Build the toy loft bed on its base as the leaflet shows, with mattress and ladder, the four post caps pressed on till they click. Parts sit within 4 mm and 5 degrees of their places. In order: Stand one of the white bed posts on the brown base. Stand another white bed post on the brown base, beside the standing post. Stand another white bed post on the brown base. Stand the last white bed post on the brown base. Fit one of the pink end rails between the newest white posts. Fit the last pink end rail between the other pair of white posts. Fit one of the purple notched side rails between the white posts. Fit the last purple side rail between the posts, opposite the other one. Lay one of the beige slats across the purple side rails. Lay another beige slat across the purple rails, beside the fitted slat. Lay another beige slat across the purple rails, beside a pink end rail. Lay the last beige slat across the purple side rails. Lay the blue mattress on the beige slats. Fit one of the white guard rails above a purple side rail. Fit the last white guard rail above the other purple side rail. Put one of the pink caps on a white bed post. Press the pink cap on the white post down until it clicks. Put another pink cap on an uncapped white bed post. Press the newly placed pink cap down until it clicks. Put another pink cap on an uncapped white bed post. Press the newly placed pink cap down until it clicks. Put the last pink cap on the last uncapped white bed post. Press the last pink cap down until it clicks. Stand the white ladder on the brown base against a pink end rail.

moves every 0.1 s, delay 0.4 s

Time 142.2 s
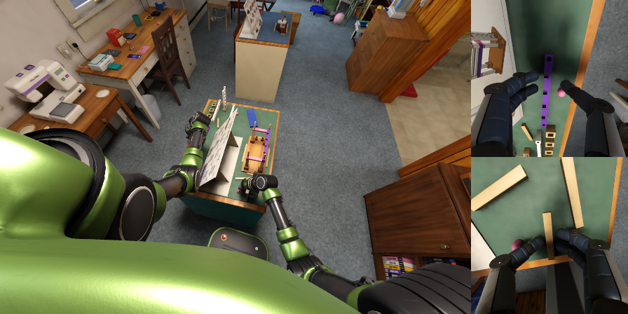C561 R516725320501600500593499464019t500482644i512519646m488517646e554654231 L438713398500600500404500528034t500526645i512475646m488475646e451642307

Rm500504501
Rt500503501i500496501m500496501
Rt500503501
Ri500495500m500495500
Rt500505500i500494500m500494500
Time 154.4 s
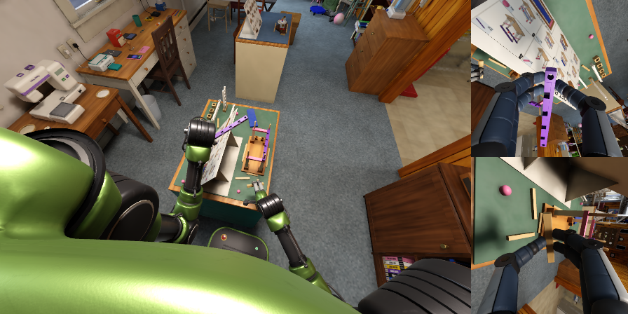C560 R524697320486557581490418556007t500487645i512512646m488511646e565651206 L470646356511595528448482583011t500515645i512487646m488487646e451654266

B496487508
B494477514
B492467519
B490458524
B488451528
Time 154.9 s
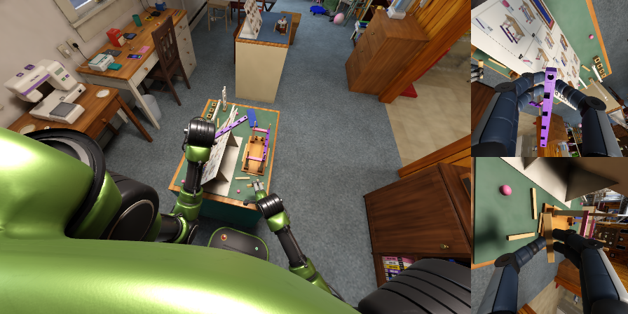C561 R524697320486557581490418556007t500487645i512512646m488511646e565651206 L470646356511595528448482583011t500515645i512487646m488487646e451654265

B487445532
B486440535
B485436538
B485434539
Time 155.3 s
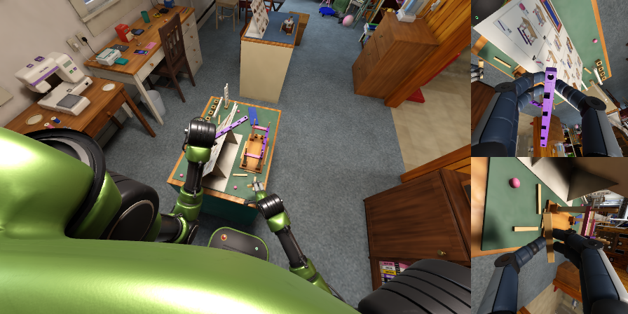C561 R525697320487557581490418556007t500487645i512512646m488511646e569650204 L471646355512595528448482583011t500515645i512487646m488487646e454654263

B485433540
B485433539
B485435538
B486439536
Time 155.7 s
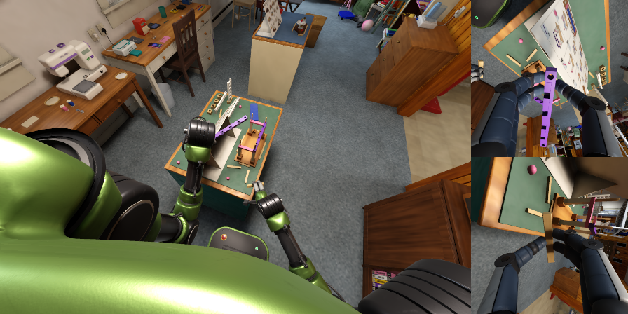C561 R524697320486557581490418556007t500487645i512512646m488511646e565651206 L470646356512595528448482583011t500515645i512487646m488487646e451654265

B487444533
B488451529
B490458525
B492466520
